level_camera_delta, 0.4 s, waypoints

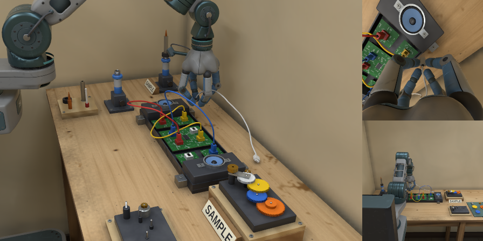R 67 503 1152, 0 100 1, 93 0 36, 19, tips 0 -21 157, 22 0 157, 0 17 156, -15 0 156. Base. Camera 1359, 1 45 90, 100 -3 0

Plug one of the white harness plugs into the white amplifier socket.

R500500500500500500499t500501500i496500499m500500500r499500500 B500500500
